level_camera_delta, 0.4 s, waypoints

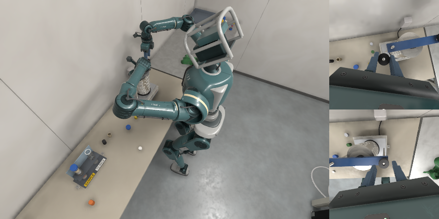R -88 757 1002, 0 100 0, 26 0 96, 44. L -154 768 796, -34 86 38, 76 1 65, 31. Base. Camera 1085, 3 81 59, 100 -4 0

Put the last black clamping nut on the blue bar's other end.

R500500500 L511490523500504500469 B500500500
